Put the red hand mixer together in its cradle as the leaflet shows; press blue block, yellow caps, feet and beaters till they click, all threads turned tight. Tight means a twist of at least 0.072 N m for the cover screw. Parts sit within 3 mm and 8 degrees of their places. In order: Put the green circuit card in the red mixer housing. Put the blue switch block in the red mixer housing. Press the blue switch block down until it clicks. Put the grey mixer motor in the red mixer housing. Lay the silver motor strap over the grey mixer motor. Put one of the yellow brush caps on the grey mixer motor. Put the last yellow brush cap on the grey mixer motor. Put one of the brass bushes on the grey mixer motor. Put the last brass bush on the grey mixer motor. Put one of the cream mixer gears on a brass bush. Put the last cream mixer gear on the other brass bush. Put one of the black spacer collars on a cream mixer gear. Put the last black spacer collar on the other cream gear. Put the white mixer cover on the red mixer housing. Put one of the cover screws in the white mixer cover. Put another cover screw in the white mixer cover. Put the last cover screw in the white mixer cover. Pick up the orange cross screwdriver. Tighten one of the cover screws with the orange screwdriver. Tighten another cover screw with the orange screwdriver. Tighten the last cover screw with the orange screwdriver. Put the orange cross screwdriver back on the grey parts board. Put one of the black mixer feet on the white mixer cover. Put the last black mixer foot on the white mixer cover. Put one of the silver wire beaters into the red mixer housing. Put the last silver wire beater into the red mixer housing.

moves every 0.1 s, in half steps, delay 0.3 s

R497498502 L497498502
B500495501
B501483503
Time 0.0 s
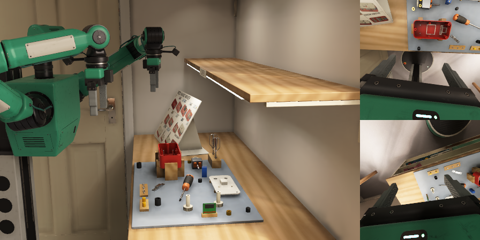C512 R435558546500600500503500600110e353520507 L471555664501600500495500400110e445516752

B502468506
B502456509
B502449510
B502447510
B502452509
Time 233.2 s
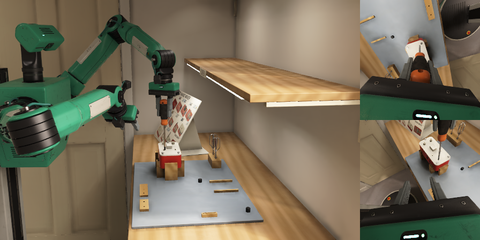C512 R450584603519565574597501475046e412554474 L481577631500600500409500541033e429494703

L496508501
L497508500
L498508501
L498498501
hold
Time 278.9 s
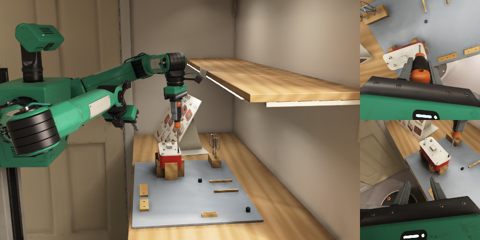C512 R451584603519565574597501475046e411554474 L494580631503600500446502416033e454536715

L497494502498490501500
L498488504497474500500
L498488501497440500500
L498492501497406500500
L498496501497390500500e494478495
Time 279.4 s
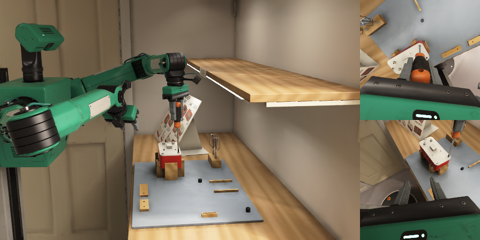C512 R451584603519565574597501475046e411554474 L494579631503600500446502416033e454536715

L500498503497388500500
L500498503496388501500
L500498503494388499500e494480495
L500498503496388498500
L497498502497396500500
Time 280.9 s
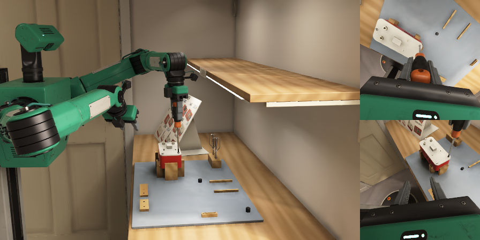C512 R450584603519565574597500474046e411554474 L494580631503600500524500403033e453532715

L497500502502570499500
L498500501500526500500
L498500501500504500500
hold
L497498502
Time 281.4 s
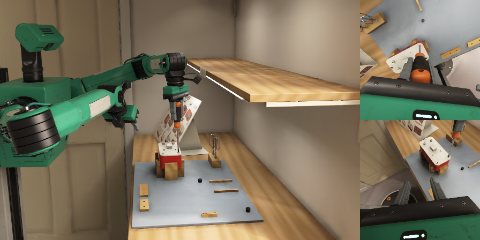C512 R450584603519565574597501475046e411554474 L494580631504600500442502419033e454537715

L497494502499490498500
L497488502497474500500
L498488501497440500500e495482496
L498494501497406500500e494476495
L498496501497390500500
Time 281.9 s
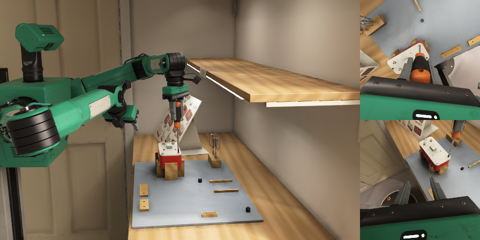C512 R451584603519565574597501475046e411554474 L494579631504600500449502414033e454536715

L500498503496386501500
L500498503496388501500
L500498503496388498500e491476494
L500496503496388498500
L497496502497394500500
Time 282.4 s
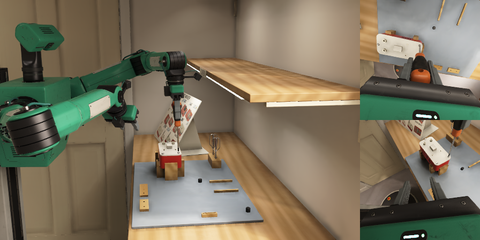C512 R450584603519565574597501475046e411553474 L494578631503600500533499406033e452531715

L498502504497434500500
L498508504499484498500
L497508502500546500500e507512500
L498502501503592500500e510520497
L497500500503614500500
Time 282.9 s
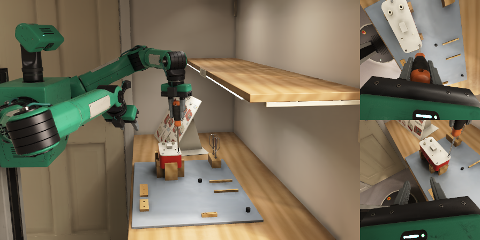C512 R450584603519565574597500475046e411554474 L495579631504600500591496459033e450527714

L497500502503618500500
L497500502503618500500e508524501
L497500502503620500500
L497500502503618500500
L497500502503610500500
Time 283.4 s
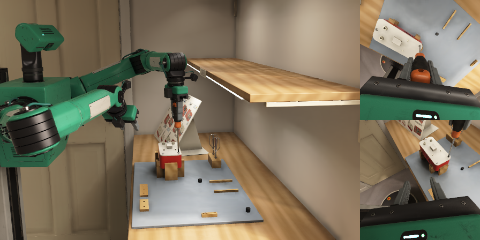C512 R451584603519565574597501475046e411554474 L494580631504600500524499403033e453533715

L497500502503568500500e504510499
L497500502500524500500
L497500502500504500500
hold
L497498502500498500500
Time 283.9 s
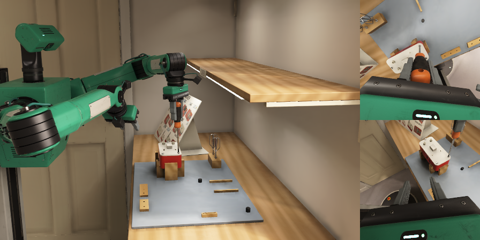C512 R451584603519565574597501475046e411553474 L494580631504600500442502418033e454536715

L497492502500490500500
L497488502500476500500
L498488501497440500500
L498494501497406500500
L498496501497390500500e494480495
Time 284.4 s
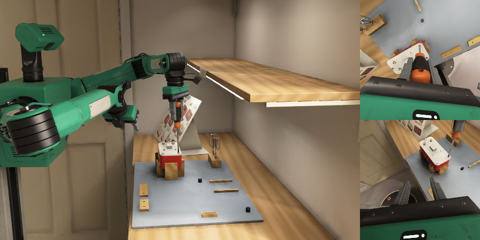C512 R451584603519565574597501475046e411553474 L494579631504600500449502414033e454535715

L498498501494386499500
L500498503494386499500e492478499
L501498504496388501500
L500496503497388500500
L498498501497396500500
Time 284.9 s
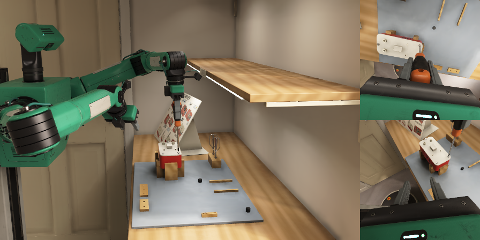C512 R451584603519565574597501475046e411554474 L494578631504600500533499406033e452530715

L498504501497434500500e495486496
L497508502499484498500
L497506502502546499500
L497502502503594500500
L498500501503614500500
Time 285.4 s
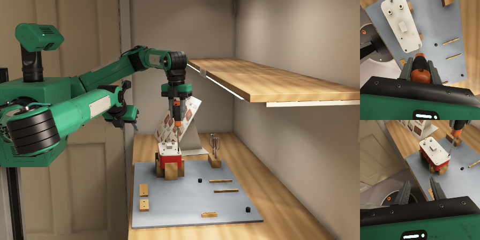C512 R451584603519565574597501475046e411553474 L495579631503600500591497459033e450526714

L497500502503618500500e510526503
L497500502503618500500
L497500502503618500500
L497500502503618500500e508524501
L497500502503610500500
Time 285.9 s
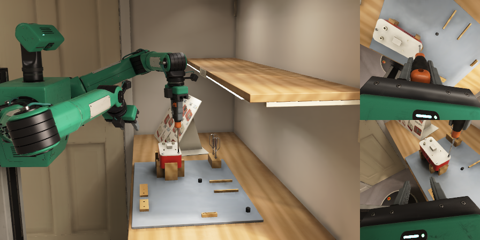C512 R451584603519565574597501475046e411554474 L494580631504600500524500403033e453532715

L497500502502570499500
L497498502500526500500
hold
hold
L497492502500490500500
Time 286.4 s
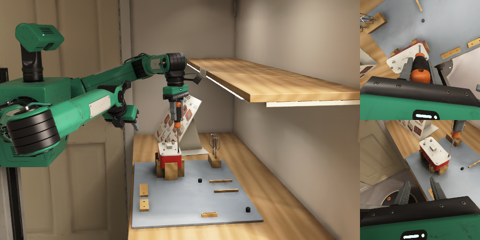C512 R450584603519565574597500475046e411553474 L494580631504600500442503419033e454537715

L497488502500474500500
L498490501497438500500
L498494501497404500500e493480497
L500496503496390501500
L500496503496388498500
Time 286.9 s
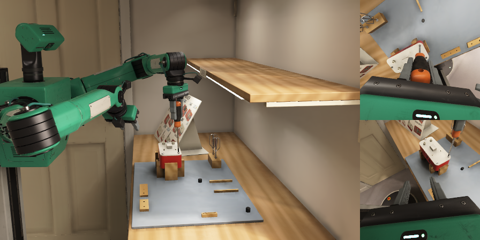C512 R451584603519565574597501475046e411553474 L494579631504600501454502411033e454535715

L500498503496388498500e492478496
L498498501496388501500
L500498503496386501500
L500498503497396500500
L498502501499434498500
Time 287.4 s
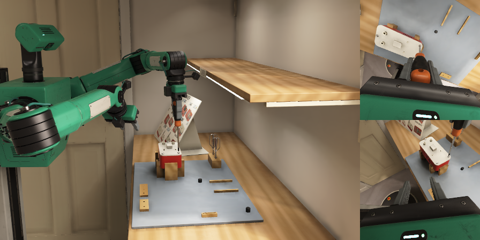C512 R451584603519565574597501475046e411554474 L495579631504600500552498415033e451529714

L497506502499484498500
L497508502500546500500e504510502
L497504502503594500500e508520501
L497500502503616500500
L497500502503618500500
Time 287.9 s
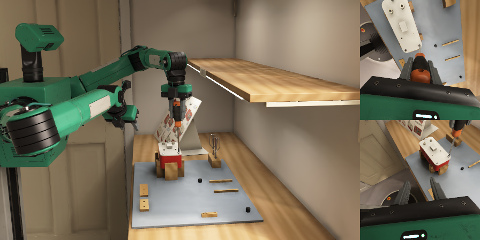C512 R450584603519565574597500475046e411554474 L495579631504600500589497454033e451527714

L497498502503618500500e510524500
L497498502503618500500
L497498502503618500500
L497500502503610500500e507520500
L497500502502570499500
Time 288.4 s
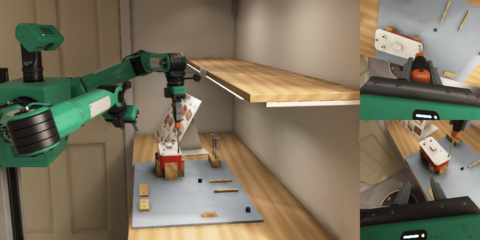C512 R451584603519565574597501475046e411553474 L494580631504600500502500400033e453534715

L497498502500526500500
L498498501
hold
hold
hold
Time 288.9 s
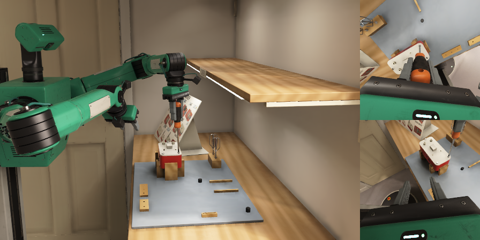C512 R450584603519565574597501475046e411553474 L494580631503600500442502419033e454536715

L497492502499490498500
L497488502497474500500
L498488504497440500500
L500494503497406500500
L498496501497390500500e493476493
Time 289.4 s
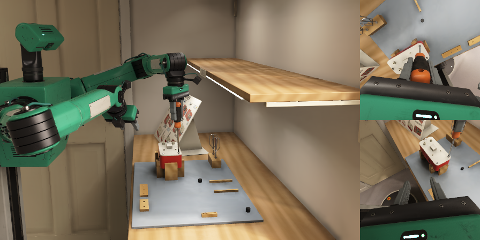C512 R451584603519565574597501475046e411553474 L494579631504600500446502416033e454535715

L498498501497386500500
L498496501497388500500
L498498501494388499500
L500498503494388499500e492478496
L498498504497396500500
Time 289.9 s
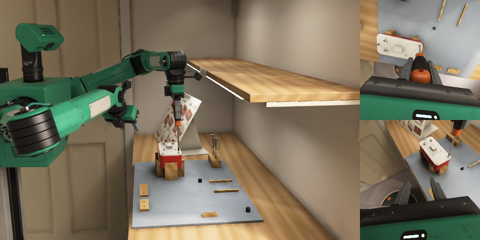C512 R450584603519565574597500475046e411554474 L495578631503600501543499410033e452530714

L498502504499434498500
L498508501499484498500
L498508501500546500500
L497502502503594500500e510522500
L497502502503614500500
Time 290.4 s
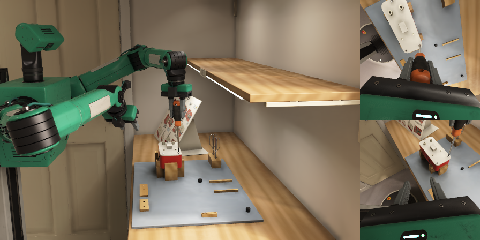C512 R450584603519565574597500475046e411554474 L495579631504600500591497459033e450526714

L497500502503620500500
L497498502503620500500e510524500
L497498502503618500500
L497498502503618500500
L497498502503610500500
